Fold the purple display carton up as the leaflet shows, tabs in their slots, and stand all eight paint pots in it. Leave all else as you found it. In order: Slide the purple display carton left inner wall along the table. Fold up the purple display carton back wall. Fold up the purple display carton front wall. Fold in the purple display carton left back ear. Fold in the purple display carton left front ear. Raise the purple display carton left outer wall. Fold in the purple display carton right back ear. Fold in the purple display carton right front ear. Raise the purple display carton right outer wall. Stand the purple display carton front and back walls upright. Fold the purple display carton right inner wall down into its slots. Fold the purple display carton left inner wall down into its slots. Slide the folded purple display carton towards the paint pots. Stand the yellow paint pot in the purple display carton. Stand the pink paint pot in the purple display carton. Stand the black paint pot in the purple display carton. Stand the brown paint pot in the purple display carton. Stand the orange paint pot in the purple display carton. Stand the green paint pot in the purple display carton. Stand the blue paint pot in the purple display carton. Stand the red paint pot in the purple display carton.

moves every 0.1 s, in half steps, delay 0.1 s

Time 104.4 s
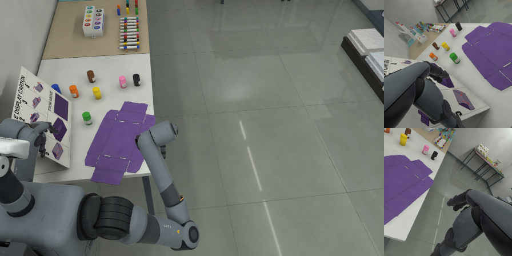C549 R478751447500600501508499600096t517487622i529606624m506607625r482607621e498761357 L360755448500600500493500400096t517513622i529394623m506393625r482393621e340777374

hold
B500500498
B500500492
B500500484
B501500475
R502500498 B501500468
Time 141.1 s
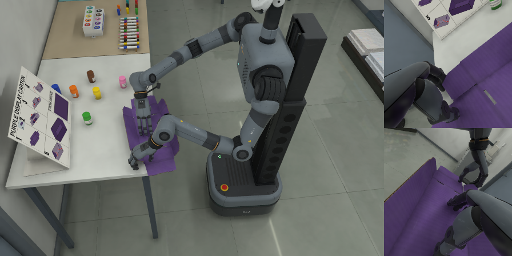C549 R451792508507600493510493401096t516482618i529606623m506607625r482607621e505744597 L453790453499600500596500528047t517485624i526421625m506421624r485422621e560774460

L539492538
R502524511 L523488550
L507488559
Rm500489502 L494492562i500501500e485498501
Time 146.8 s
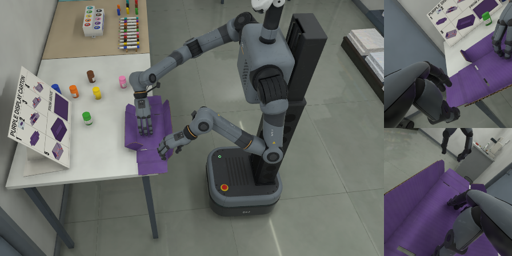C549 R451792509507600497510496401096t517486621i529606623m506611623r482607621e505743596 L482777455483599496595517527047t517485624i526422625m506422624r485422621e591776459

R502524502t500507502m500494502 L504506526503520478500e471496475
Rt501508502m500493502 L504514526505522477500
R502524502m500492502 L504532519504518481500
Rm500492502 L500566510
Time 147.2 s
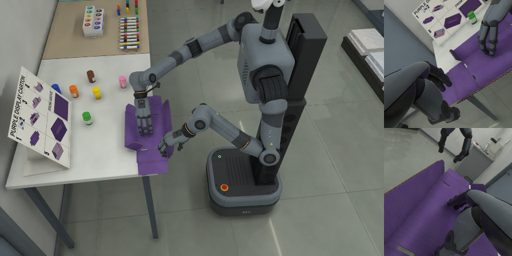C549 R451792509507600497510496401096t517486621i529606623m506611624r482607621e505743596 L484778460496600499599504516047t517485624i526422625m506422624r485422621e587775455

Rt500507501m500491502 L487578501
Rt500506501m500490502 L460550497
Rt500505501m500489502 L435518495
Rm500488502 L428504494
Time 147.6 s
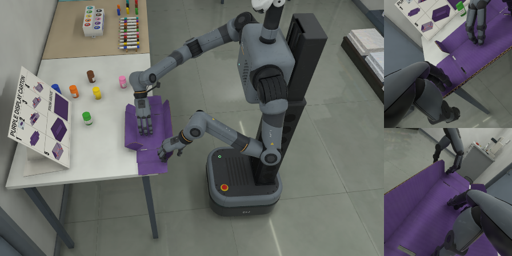C549 R451792509506600497510496401096t517487621i529606623m506611624r482607621e505743596 L481790461500600500599500512047t517485624i526422625m506422624r485422621e587775456

Rt500506501m500488502 L429502498
Rm500488502 L430502511t500499500
Rm500487502 L435502526
Rm500487503 L447502545
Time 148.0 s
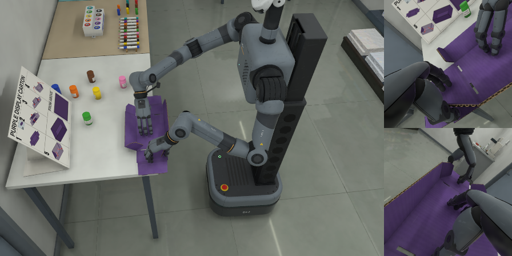C549 R451792509506600497510496401096t517486621i529606623m506610624r482607621e505743596 L467791461500600500599500512047t517486624i526422625m506422624r485422621e572775455

Rm500487503 L464502557500500500500t500499500
Rm500487503 L483500564
Rm500487503 L502502562t500499500
Rm500486502 L522510556
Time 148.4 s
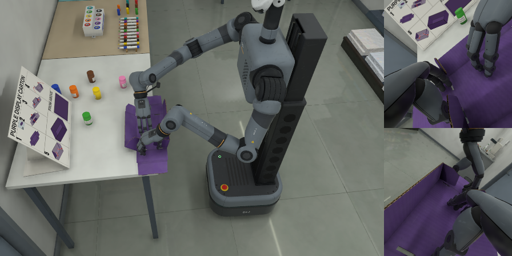C549 R451791509506600496511496401096t517486621i529606623m506609624r482607621e505743596 L459790472500600500599500512047t516485624i526422625m506422624r485422621e564775459

L527516543
Rm500486502 L515512522t501500500
L496490507m500499500
L480450499
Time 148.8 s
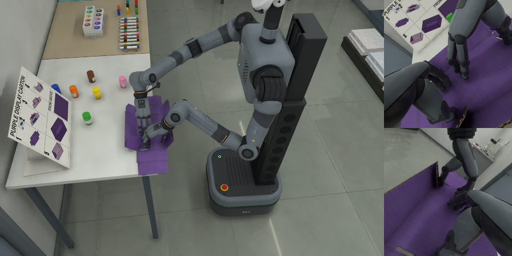C549 R451791509506600496511496401096t517487621i529606623m506607624r482607621e505743596 L463792482500600500599500512045t516484623i526422625m506422624r485422621e567777463

L477416495t501502500
L491408484
L512424466500500500500t501503500
L536456443499500504500t500501500
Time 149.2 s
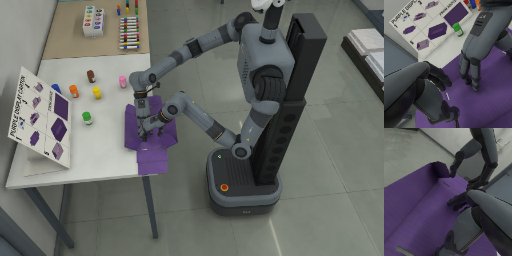C549 R451791509506600496511495401096t517487621i529606623m506607625r482607621e505743596 L461777480500600500599500512046t517484623i526422625m506421624r485422621e559775463

L553488428498500510500
L563512422498500516500
L566528425498500518500
L566538435497498520500
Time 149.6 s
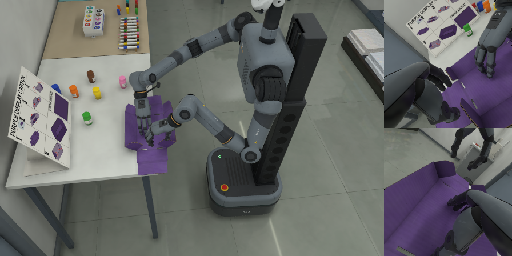C549 R451791509506600496511495401096t517487621i529606623m506607625r482607621e505743596 L471772466492600499599508511047t517485623i526422625m506421624r485422621e572776458

L568550454497496520500
L571564484496496518500
Rm500488502 L575574505496494516500
L575576513498494516500
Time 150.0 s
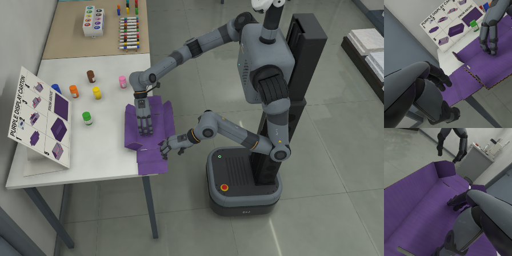C549 R451791509506600496511495401096t517487621i529606623m506607625r482607621e505743596 L487782457478597497597523513047t517485623i526422625m506421624r485422621e603774462

L575576511498494516500e624434549
L577578512496494516500e609424533
Rm500489502 L565566511499496512500e580436529
L533538508501498506500e539466519
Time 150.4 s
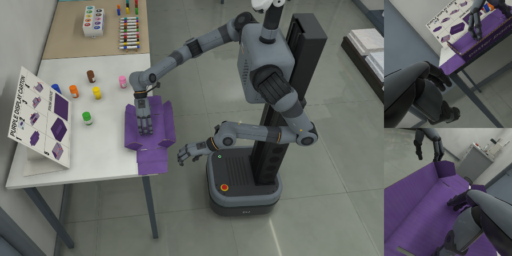C549 R451791509506600496511495401096t517487621i529606623m506606625r482607621e505743596 L503797460466594493592535517047t517485623i526422625m506421624r485422621e630760474

L505514503
Rt500505501
hold
hold
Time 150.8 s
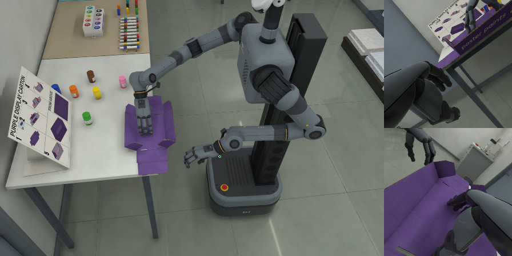C549 R451791509506600496511495401096t517487621i529606623m506607625r482607621e505743596 L508801461463593493591538517047t517485623i526422625m506421624r485422621e634756476

hold
Rm500490502
hold
hold
hold
hold
hold
hold
hold
hold
Rm500491502
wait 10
Li500499500
Lt518496501i501489500m500495502r500499500
Rm500492502 Lt542471493i503468494m500475502r499488501
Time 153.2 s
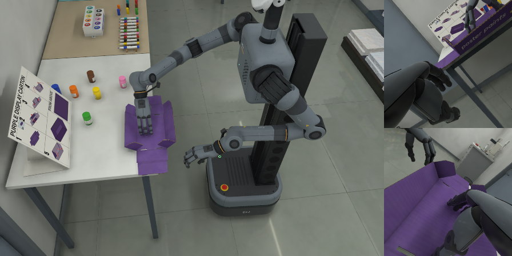C549 R451791509506600496510495401096t517487621i529606623m506607625r482607621e505743596 L508801461463593493591537517047t518485623i526421625m506421624r485422621e634756476

Lt552448477i505452484m500451495r497470498
Lt535432460i505455479m500439480r495451488
Lt501436457i503469481m500452476r495449477
Lt485459471i502486489
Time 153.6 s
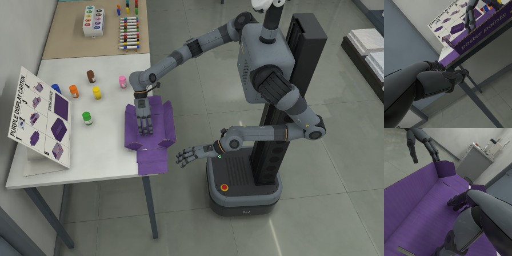C549 R451791509506600496510495401096t517487621i529606623m506607625r482607621e505743596 L508801461463593493591538517044t576428595i532370608m506364616r481382616e634756476

Lt486482488i501492492m500491491
Lt492494497i501495494r499494494
Lt496497498
Lm500499499
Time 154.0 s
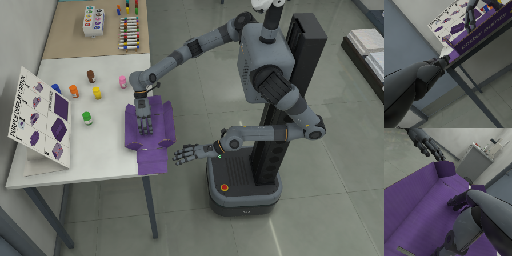C549 R451791509506600496510495401096t517487621i529606623m506607625r482607621e505743596 L508801461463593493591538517029t561398575i533358597m506348602r478356598e634756476

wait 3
Rt501505501
hold
hold
Rm500492501
hold
L498504500
L494524501500498502500e496506509
L487552501498496508500e487514532
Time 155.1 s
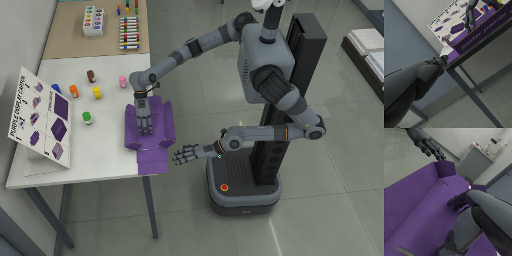C549 R451791509506600496511496401096t517487621i529606623m506607624r482607621e505743596 L508803461463592492591538518028t558397574i533357596m506347601r478355597e634757477

L485568503498496510500e478520561
L485574503497496512500e469522579
L473554500498496508500
L455524498
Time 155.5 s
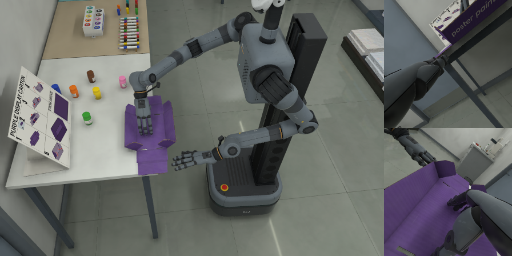C549 R451791509506600496511496401096t517487621i529606623m506607624r482607621e505743596 L505816461456589490587545520028t558397574i533357596m506347602r478355597e630760487

Rm500492502 L446506494
L444500493
L462474497501500494500
L485436501503500488500e502502445
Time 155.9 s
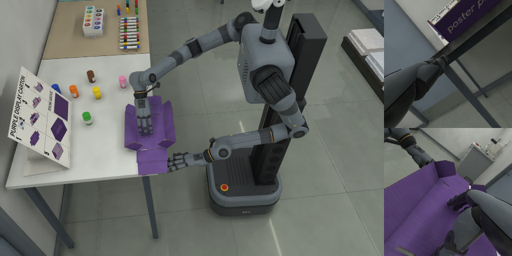C549 R451791509506600496511496401096t517487621i529606623m506607624r482607621e505743596 L494817460457590490587545520028t558397574i533357596m506347602r478355597e621767486

L496430499504508484500e508494413
L489448493503520486500
Rt500504501 L481464492503528486500
L478470491501530486500i500498497
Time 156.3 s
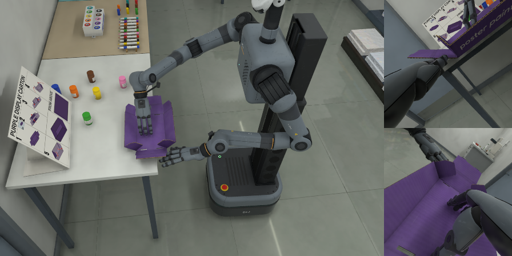C549 R451791509506600496510496401096t517488621i529606623m506607624r482607621e505743596 L493804460465594495593535512027t558397574i533359598m506347602r478355597e621766468

L477470493501530488500i500497497
Rm500493502 L475470494501532488500
L474476496499532485500
L472478496499530487500
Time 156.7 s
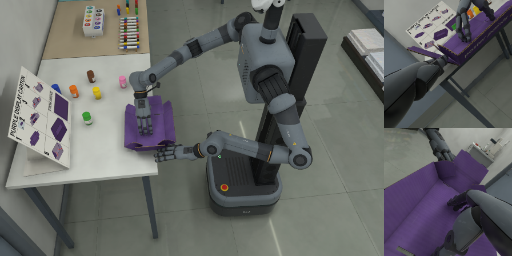C549 R451791509506600496510496401096t517487621i529606623m506607625r482607621e505743596 L489798458475597502596526490028t558397574i533356596m506347602r478355597e613759440

L472482498498530489500
L471484500498530491500i500500499
L473488502499532494500
Rm500494502 L474494504501532496500t496499501i500498497
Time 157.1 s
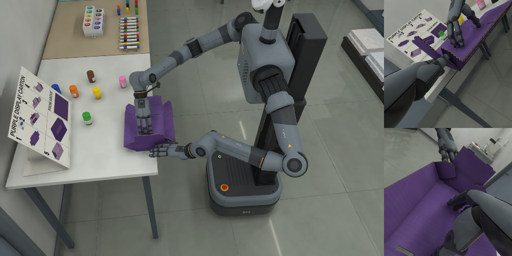C549 R451791509506600496510495401096t518487621i529606623m506607625r482607621e505743597 L485795458483598505593518469029t563399573i533359598m506347602r478355597e601747422

L476504517500526498500
Rt499505501 L480514534500518500500t497499501
L488516534500510500500
Lt499499500
